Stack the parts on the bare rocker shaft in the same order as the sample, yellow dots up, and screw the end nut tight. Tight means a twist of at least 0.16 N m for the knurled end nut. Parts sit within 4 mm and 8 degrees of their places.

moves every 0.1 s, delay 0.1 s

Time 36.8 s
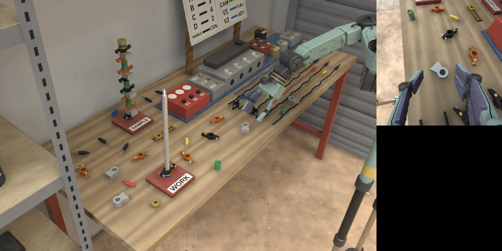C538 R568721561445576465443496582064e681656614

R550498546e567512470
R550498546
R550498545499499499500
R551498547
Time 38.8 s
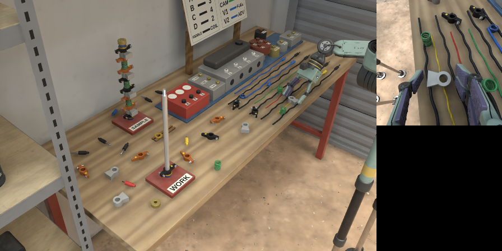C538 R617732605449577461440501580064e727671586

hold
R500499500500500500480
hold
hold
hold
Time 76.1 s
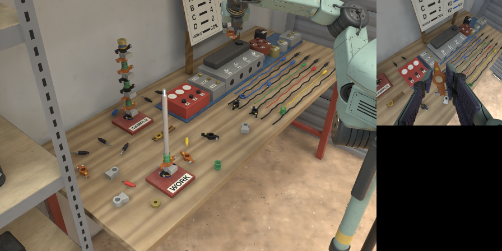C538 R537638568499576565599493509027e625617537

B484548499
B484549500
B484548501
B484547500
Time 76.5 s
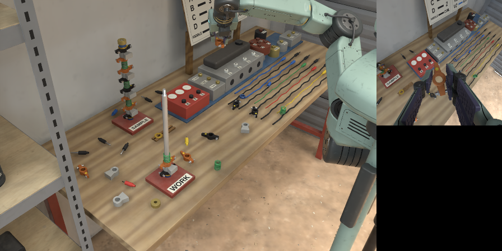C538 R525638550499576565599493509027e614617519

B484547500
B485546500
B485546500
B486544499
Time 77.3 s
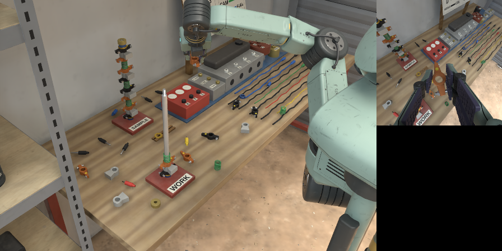C538 R505638517500576565599493509027e592617486

B488536500
B488534500
B489532500
B490530500
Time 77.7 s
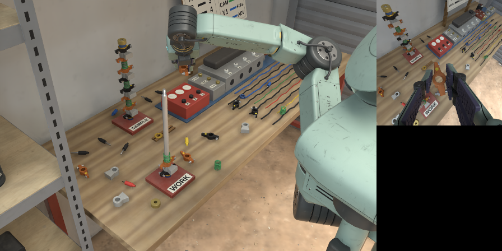C538 R496638504500576565599493509027e584617473

B491529500
B492525500
B492523500
B493520500
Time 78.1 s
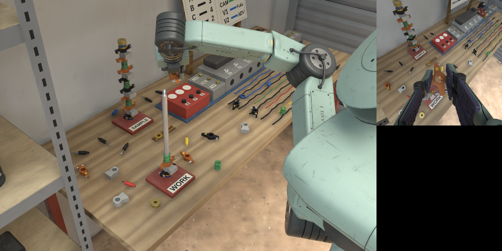C538 R490638494500576565599493509027e577617462

B494519500
B495516500
B496513500
B497509500
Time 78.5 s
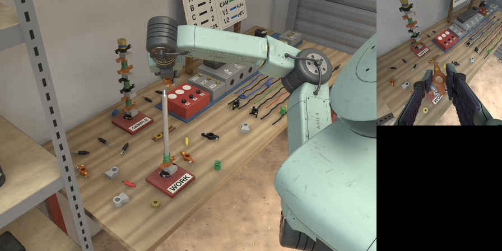C538 R486638488500576565599493509027e573617455

B498507500
hold
hold
hold
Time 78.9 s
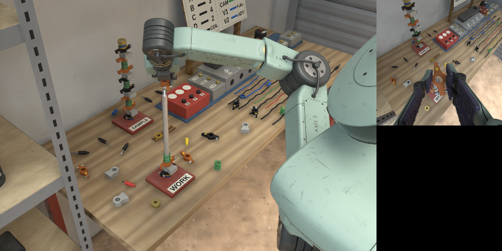C538 R484638486500576565599493509027e571617453

hold
hold
R498503500
R496507500
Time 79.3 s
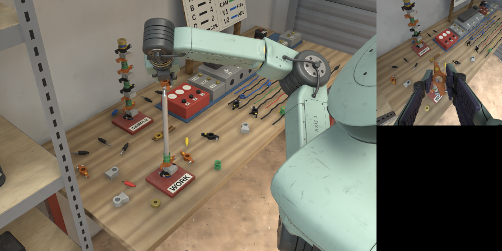C538 R484638486500576565599493509027e571617453

R497513500
R498518499
R500522500
R500524500500501500500
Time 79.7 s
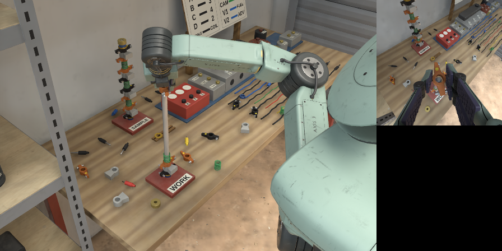C538 R483644486500576565599493509027e571619454

R500528500500508500500
R500532500500516500500
R499534500500520500500
R500536500500521500500
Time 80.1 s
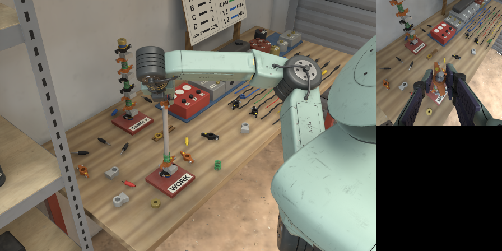C538 R483656486509576564600493495027e568622456

R500536500500521500500
R500535500500521500500e475509503
R500534500500521500500e475504500
R500534500500521500500e476506500
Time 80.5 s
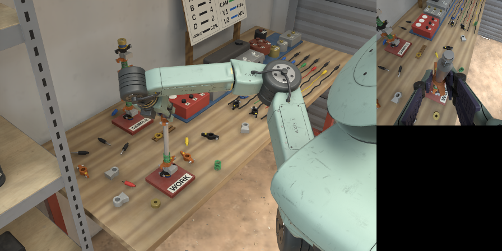C538 R483671486528576559594493465027e558626458

R500535500500521500500e476505499
R499535500500520500500e477506499
R500534500500520501500e477510500
R500534500500520501500e478510499
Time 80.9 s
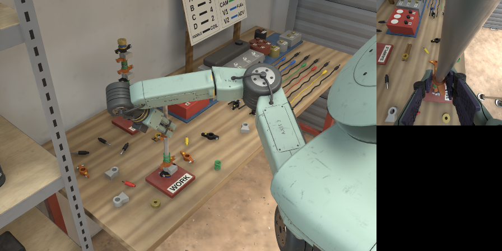C538 R483685486544576548579493439027e547629457

R500535500500521500500e478511498
R500532500500519500500e478508497
R500527500500512501500e487507499
R500519500
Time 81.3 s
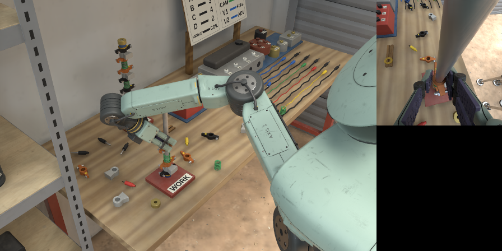C538 R483699486556576534559493419027e538633457

R500510500
hold
hold
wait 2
R500500500500500500537
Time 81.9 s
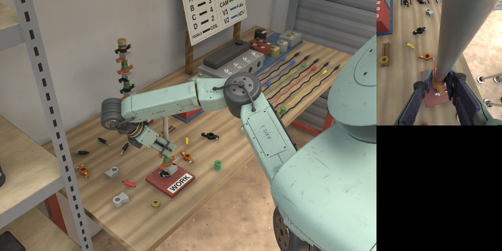C538 R483703486555576533558493419027e537635457

hold
hold
hold
hold
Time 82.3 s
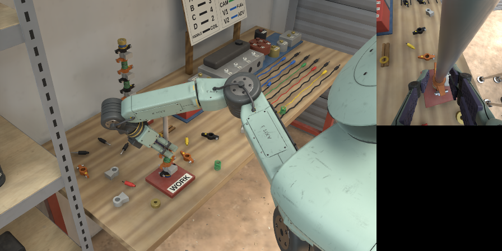C538 R483703486555576533558493419045e537635457

hold
hold
hold
R496494497
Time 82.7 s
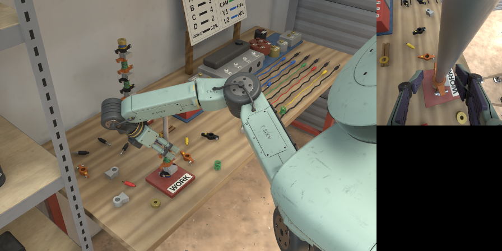C538 R483703486555576533558493419064e537635457

R490484493
R482480486500497500500
R475485480499491501500
R478493481498484502500
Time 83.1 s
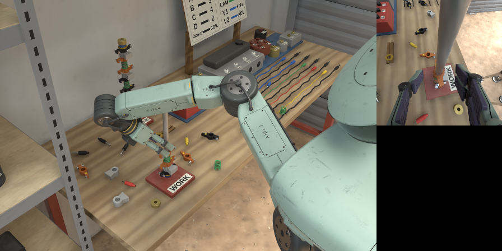C538 R478697482554577535560493420064e534633455

R489497489498476503500
R501501495497472503500
R504503495497470503500
R501505491498470503500
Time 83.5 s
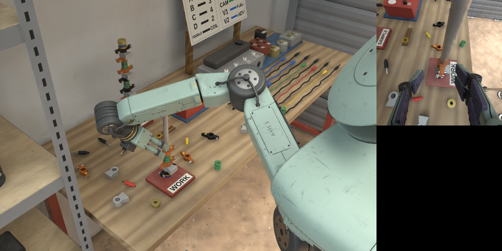C538 R474696478537580548584494446064e538628455

R497508486499469502500e529503507
R491510482500470501500e522514510
R485514479501470501500e514514508
R479516477503471501500e506510505
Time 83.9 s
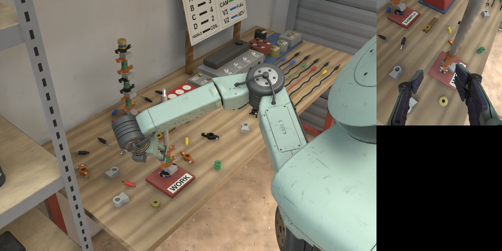C538 R472700472511581558599496486064e549629458

R473519475503471502500e500522507
R467522476503470502500e499527509
R465524480503470503500
R464527484502469503500
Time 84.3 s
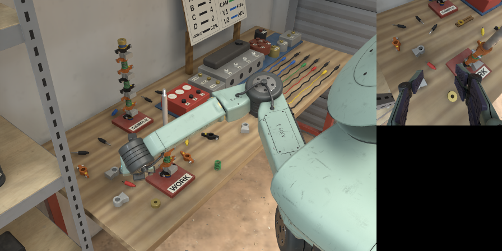C538 R460708462484578561596498529064e550636460

R467528490501470502500
R474526496500473502500
R484522500499479501500
R494515501499486501500
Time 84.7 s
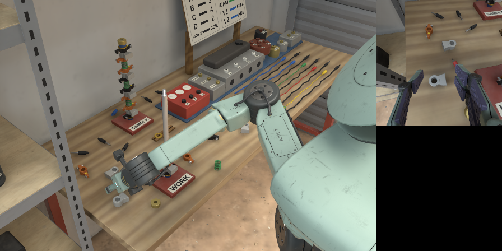C538 R448719458459576550577499564064e551644462

R498507501
R500502501
hold
hold
hold
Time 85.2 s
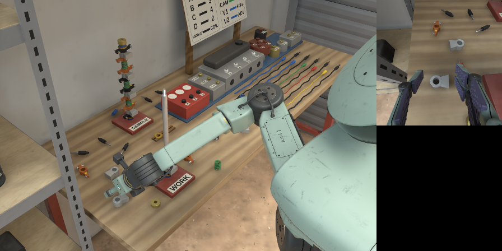C538 R447721459455576546571500570064e554646463

R500513501
R500525501e494513501
R500528501499500499500
R500519501
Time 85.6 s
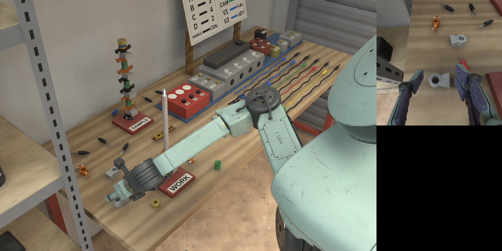C538 R447728459455576546572500570064e553649464

R500510500
hold
R500500500
hold
R500500500500500500480
hold
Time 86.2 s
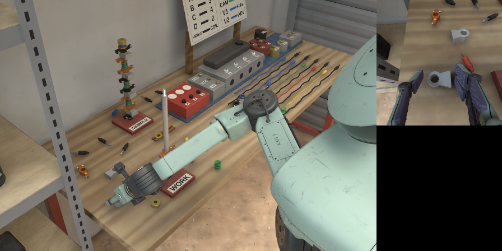C538 R447732459455577546571500570064e552652464

hold
hold
hold
R500500500500500500495
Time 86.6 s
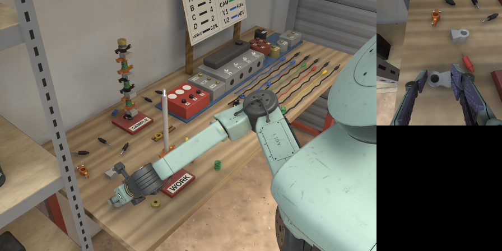C538 R447732459455577546571500570047e552652464

R500498500
R501486499
R502471498501502501500
R508455493501505501500e506471496
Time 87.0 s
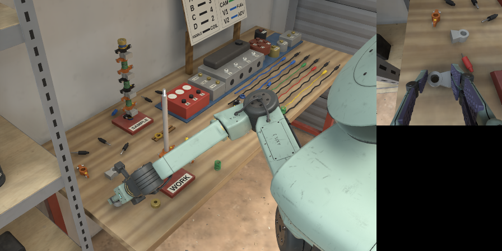C538 R447730459455577546571500570046e552651464

R515446488500509500500e506465494
R521443488500511500500e509463492
R524444489500512500500e511468492
R527443493500513500500e514482495
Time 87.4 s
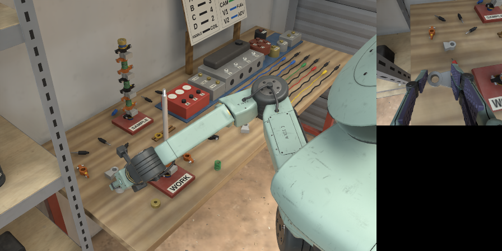C538 R452709455459576551578500562046e556638462

R528443497500514499500e514489497
R529443502500515499500e513496499
R528443506500516499500e512489497
R528445511499516499500
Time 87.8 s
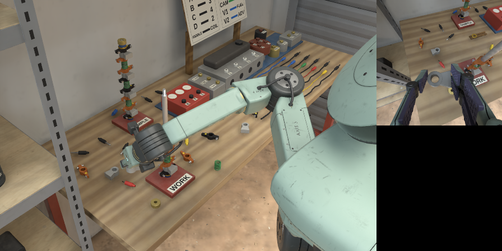C538 R463686453470576557589500546046e562632460

R527445515500516499500
R526446520500516500500
R525446524500517500500
R523449530500518500500
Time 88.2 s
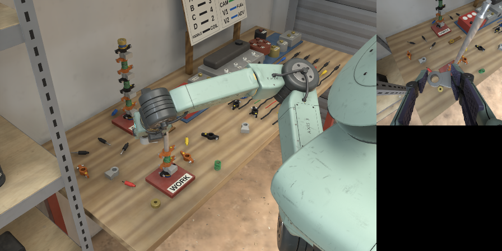C538 R475663459483577562597500526046e568624456

R521450536500518500500
R517457542501518500500
R514464545501518499500
R509478541502517499500
